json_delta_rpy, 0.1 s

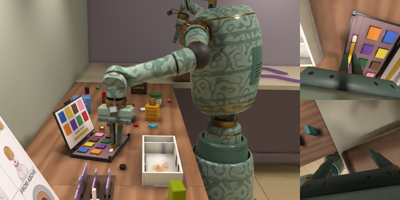R 408 -281 239, 25 9 -96, 34 -94 0, 110. L 140 738 24, 0 0 -100, 97 26 0, 11. Base. Camera -485 1662 499, 46 -84 -28, -88 -48 2

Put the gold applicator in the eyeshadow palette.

{"left": {"position": {"x": -0.1, "y": 0.0, "z": 0.0}, "rotation": {"roll": -0.2, "pitch": -0.5, "yaw": 0.0}, "grip": 0.24}}
